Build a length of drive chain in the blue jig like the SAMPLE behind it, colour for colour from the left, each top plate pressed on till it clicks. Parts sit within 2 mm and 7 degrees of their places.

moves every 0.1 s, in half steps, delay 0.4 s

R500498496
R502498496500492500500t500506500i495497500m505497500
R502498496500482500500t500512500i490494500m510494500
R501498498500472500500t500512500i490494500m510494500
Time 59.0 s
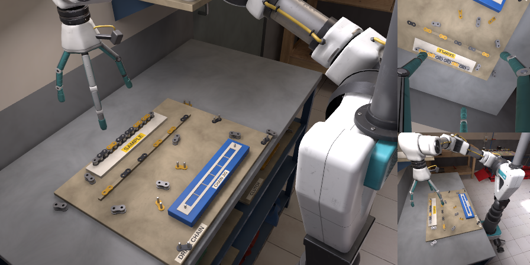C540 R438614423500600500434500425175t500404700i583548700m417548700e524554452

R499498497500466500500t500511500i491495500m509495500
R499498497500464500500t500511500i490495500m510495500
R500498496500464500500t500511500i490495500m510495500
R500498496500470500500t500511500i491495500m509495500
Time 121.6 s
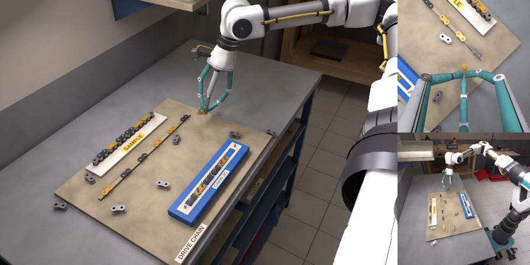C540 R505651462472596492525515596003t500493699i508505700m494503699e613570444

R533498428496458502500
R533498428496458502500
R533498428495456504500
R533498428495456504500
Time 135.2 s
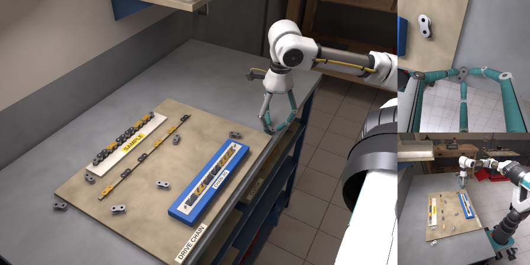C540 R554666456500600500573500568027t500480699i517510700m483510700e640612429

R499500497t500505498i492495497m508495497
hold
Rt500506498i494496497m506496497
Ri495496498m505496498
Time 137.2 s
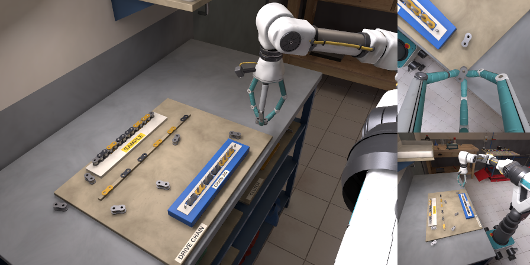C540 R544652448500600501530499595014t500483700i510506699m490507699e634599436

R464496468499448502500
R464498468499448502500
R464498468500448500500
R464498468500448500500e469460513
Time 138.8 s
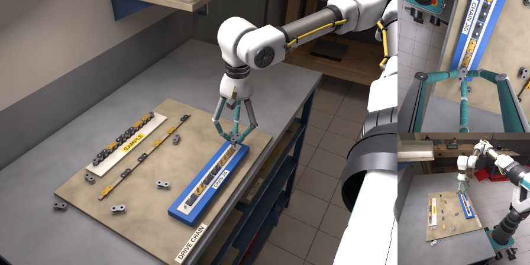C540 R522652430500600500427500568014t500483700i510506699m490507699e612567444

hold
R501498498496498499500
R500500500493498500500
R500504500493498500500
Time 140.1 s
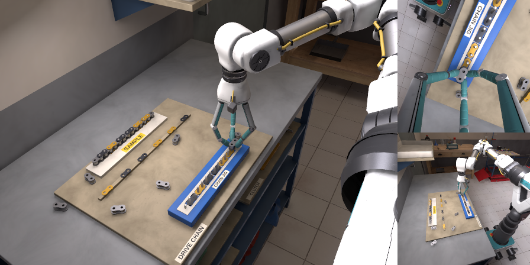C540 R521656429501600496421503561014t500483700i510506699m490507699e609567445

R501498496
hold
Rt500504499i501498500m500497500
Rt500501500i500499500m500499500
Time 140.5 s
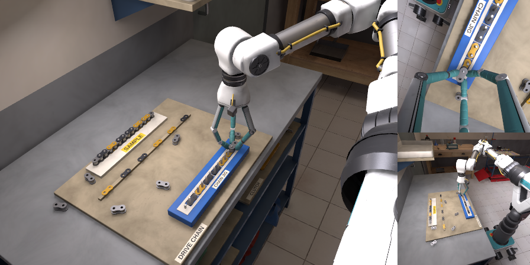C540 R521658429501600496421503561014t500483700i510506699m490507699e609567445

Rt500499500i501500500m499500500
Rt500499500i502501500m499501500
Rt500498500i503501500m498501500
Rt500498500i503502500m497501500
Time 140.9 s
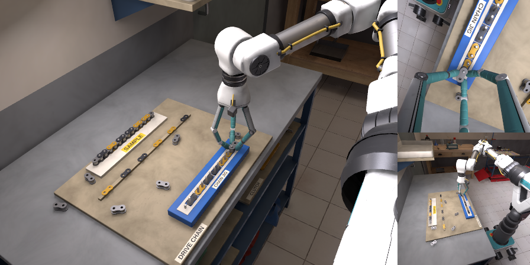C540 R521658429501600496421503561014t500483700i510506699m489507699e609567445

Rt500494500i507504500m493503500
Rt500491500i510506501m489505501
Rt500494500i509505501
Rm491504501
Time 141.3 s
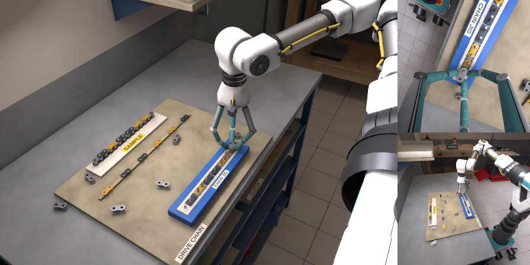C540 R521658429501600496421503561018t500481700i512507699m488508699e609567445

Ri503501500m493504500
Rm493504501
R499496497m500501500
R499486497m502499500
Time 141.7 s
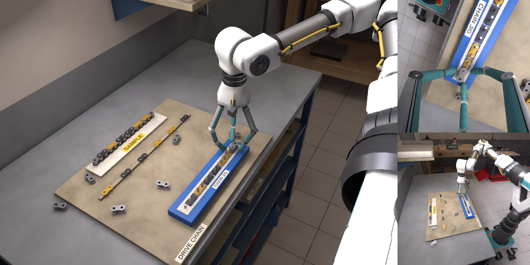C540 R521658429501600496421503561037t500473700i521513699m480512699e609567445

R501474498
R502464501500508500500
R502462504501516498500m501499500
R503470509501528498500
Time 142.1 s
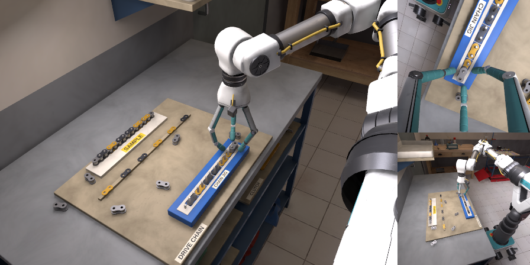C540 R521658429501600496421503561043t500473700i523514699m474515700e609567445

R504482515501538498500e513512499
R505492521501544498500
R507496525503548499500
R506496526503548499500
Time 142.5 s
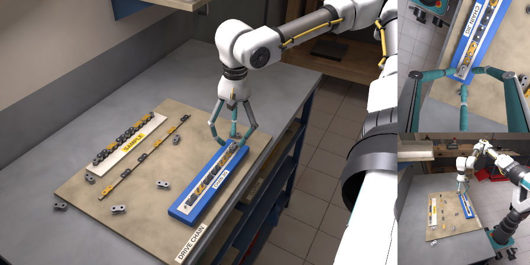C540 R521653430501600496424503565041t500473700i523514699m476514700e610566444

R507496525503550499500
R507498525503550499500
R507498525503550499500
R507498525503548499500
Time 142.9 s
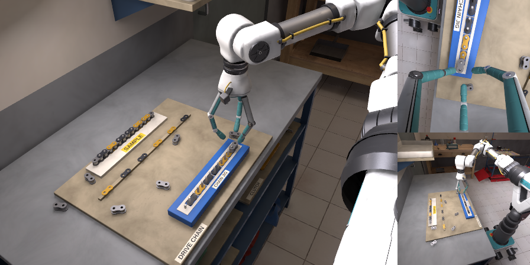C540 R522652434501600497442503581041t500473700i523514699m477513700e612567444

R506498526501548498500
R506498526500548500500
R506498523502550501500
R507500525502550501500e513522499
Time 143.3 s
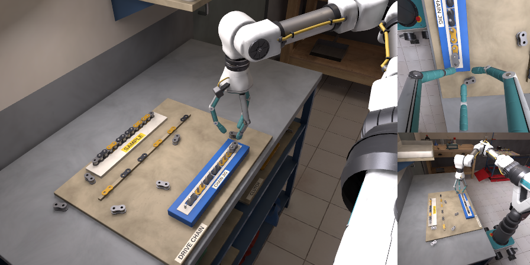C540 R523652438500600498466502594041t500473700i523514699m477513700e613569444

R507504525503550499500e512522501
R507518525503548499500
R506530523503548499500
R505536518502542501500
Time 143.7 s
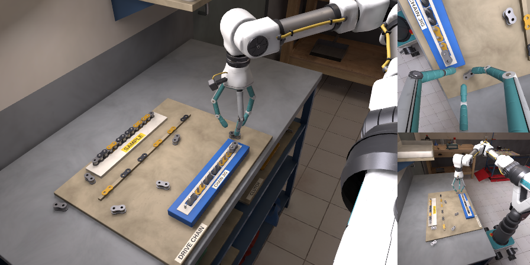C540 R524652442500600498492502600041t500473700i523514699m477513700e615570444

R504530512502534501500
R504520505
R502508501500510500500
hold
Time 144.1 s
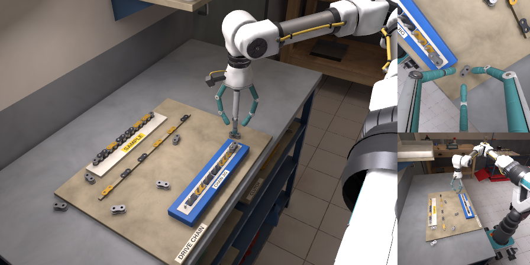C540 R525656447500600499519501598041t500473700i523514699m477513700e616573444

hold
hold
R501508496t500504500i498499500m503499500
R501518496503500499500t500506500i496497500m504497500
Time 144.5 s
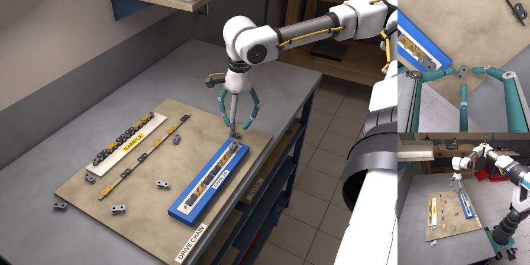C540 R525659448499600499531501595041t500473700i523514699m477513700e617574444

R501526496t500506500m504497500
R501526496t500506500i496498500m504497500
R502520497t500506500i496498500m505498500
Rt500506500i496498500m505498500
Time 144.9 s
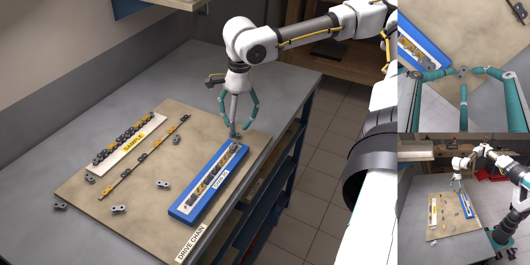C540 R525660448499600499531501595038t500475700i523513699m478513700e616574444

R499504497t500506500i496498500m505498500
Rt500506500i496498500m504497500
Rt500501500i500499500m500499500
Rt500505498i495496498m505496498
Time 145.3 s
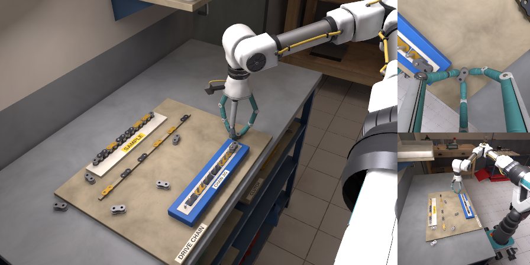C540 R525664448500600500531500595024t500483700i517510699m484509700e616574444

Rt500506497i493495497m508495497
Rt500507497i492495497
Rt500507498i494496498
hold
R501496498
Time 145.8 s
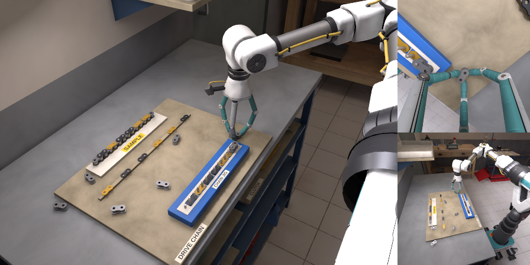C540 R525664448500600500531500595020t500486700i516509700m486509700e616574444

R499486494500492500500
R498472489500484500500
R495448479500472500500
R490430472500462500500
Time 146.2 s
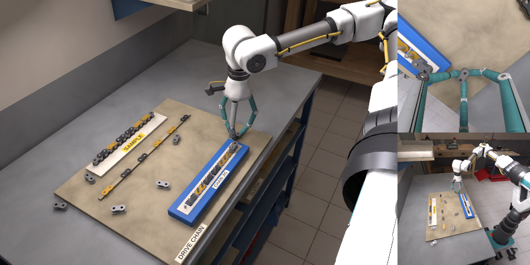C540 R525664448500600500531500595018t500486699i514509699m486508699e615574444

R489432466500456500500
R489446463500452500500
R488466460501452498500i495494498m506494498
R488482460501452498500
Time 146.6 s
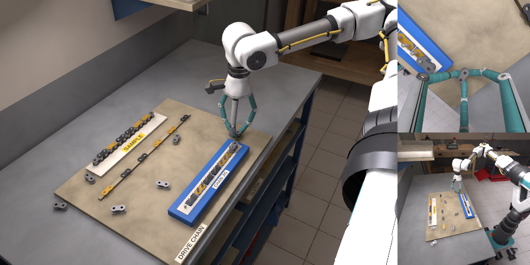C540 R525661447500600500524500597018t500487699i514509699m487509699e616573444

R488492460498452499500e486492503
R488496460498452499500e488496504
R488498460500452500500
R488498460500452500500
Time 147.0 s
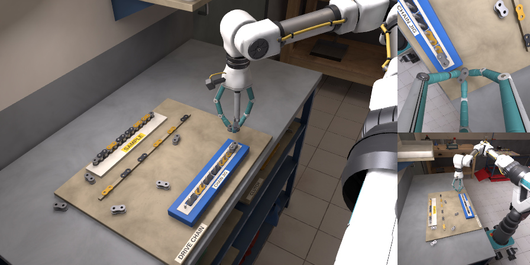C540 R523652442500600500499500600018t500487700i514509699m487509699e614569444

R487498459500450500500
R487498462499450502500
R487498462499452502500i494496498m505493498
R488498460500452500500
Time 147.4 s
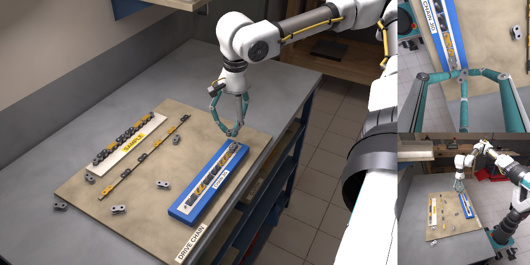C540 R521652436500600500473500596018t500486700i515508699m487509699e611567444

R488496460500452500500
R487498459500452500500
R488498460500452500500
R489498463500452500500i496495498e483496503
